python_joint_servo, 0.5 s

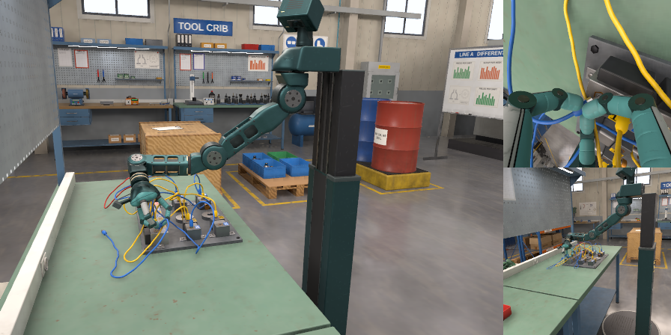R joints 3 47 45 63 -99 116, 552 125 920, -35 40 -85, -29 -91 -31, 5, tips 0 -14 138, 3 2 131, -12 7 138. Torso joints 696. Base. Camera 569 1318 1414, -25 -94 -24, -97 26 2
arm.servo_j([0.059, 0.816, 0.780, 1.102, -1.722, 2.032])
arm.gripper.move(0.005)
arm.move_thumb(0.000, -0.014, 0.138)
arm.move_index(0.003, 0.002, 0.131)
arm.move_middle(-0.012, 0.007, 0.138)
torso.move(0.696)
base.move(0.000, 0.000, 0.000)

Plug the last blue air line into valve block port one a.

arm.servo_j([0.058, 0.791, 0.871, 1.054, -1.720, 2.043])
arm.gripper.move(0.000)
arm.move_thumb(0.000, -0.012, 0.136)
arm.move_index(0.007, 0.004, 0.136)
arm.move_middle(-0.008, 0.004, 0.136)
